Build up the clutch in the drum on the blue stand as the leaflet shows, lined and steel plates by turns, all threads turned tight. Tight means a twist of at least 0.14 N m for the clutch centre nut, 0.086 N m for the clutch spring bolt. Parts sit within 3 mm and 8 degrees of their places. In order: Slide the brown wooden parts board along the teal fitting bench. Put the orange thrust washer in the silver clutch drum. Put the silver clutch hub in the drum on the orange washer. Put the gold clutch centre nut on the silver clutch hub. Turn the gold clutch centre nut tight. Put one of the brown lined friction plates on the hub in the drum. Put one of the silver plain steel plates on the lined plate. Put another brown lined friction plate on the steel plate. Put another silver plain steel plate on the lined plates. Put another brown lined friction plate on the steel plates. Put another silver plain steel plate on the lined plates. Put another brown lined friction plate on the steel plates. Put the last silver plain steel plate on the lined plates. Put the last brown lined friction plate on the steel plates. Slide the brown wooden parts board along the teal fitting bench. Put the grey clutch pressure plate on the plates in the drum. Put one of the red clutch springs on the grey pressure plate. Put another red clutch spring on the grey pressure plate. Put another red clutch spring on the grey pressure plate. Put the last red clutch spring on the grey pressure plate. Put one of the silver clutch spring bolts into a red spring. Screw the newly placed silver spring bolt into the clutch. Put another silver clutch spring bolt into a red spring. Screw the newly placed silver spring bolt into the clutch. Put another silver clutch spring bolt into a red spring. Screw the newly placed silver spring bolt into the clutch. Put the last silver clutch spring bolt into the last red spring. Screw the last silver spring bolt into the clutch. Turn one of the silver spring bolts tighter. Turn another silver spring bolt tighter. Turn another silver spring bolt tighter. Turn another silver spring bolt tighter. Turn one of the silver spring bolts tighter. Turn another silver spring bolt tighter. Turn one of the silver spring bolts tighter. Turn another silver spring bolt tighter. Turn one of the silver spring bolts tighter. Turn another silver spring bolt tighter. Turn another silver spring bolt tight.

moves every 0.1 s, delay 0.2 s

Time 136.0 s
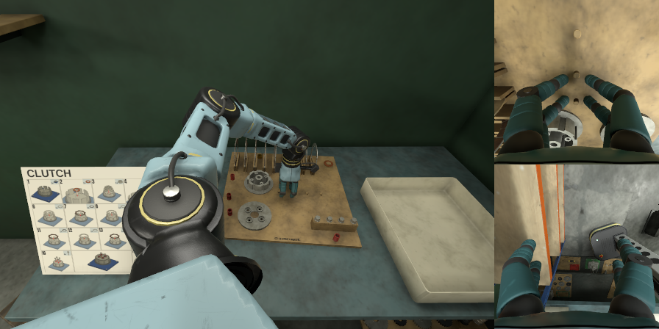C542 R600594137500600500400499493112t519434631i519566631m481566631r481434631e529549109 L535655391500600500493500400022t519519631i519481631m481481631r481519631e481560355 E567542

Lt500495500i500506500m500506500r500495500
L500500500
Lt500495500r500495500
Lt500495500i500506500m500506500r500495500
Lt500495500i500505500m500505500r500495500
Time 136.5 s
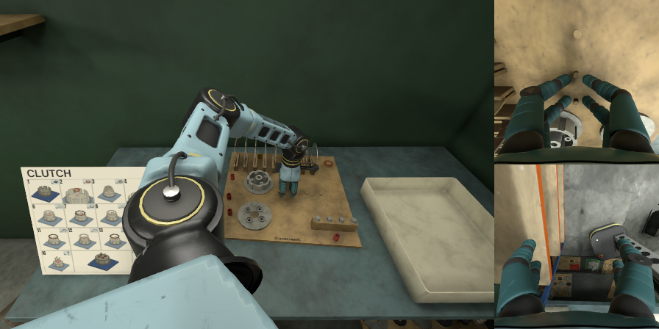C542 R600594137500600500400500493112t519434631i519566631m481566631r481434631e529549109 L535655392500600500493500400013t519515631i519486631m481486631r481515631e481560355 E567542

Lt500495500i500505500m500505500r500495500
Lt500495500i500506500m500506500r500495500
Lt500499500i500503500m500506500r500495500
L499501499i500501500m500501500r500495500
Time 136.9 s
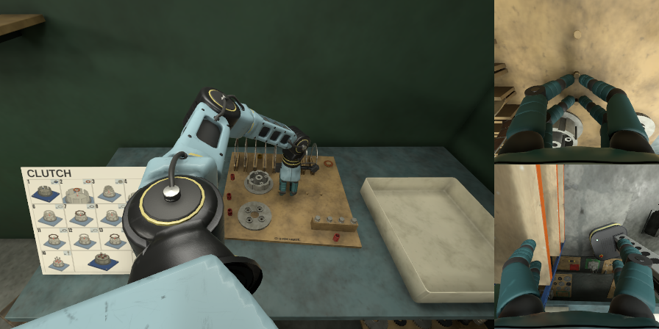C542 R600594137500600500400500493112t519434631i519566631m481566631r481434631e529549109 L535655392500600500493500400004t519510632i519490632m481491631r481510631e481560355 E567542

Lt500496498i500505498m500504498r500498499
Lt500492496i500511495m500510495r500493496
Lt500488495i500517492m500516492r500487493
Lt500488495i500519491m500517491r500485492
Lr500487494
hold
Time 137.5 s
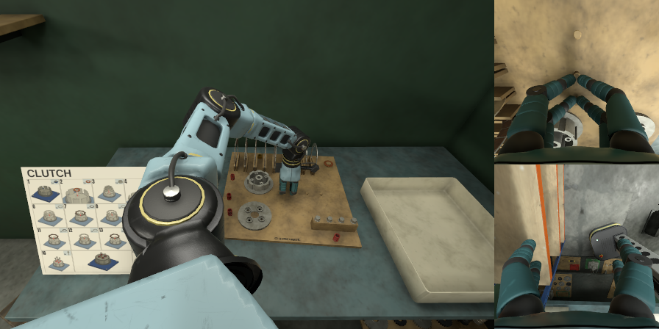C542 R600594137500600500400500493112t519434631i519566631m481566631r481434631e529549109 L535655392500600500493500400000t518508631i519492631m481493631r481506630e481560355 E567542

Lt501494497i500514493m500512494r500493497
Lt501498499i500506497m500506497r500497498
hold
Lr500496498
L500503496
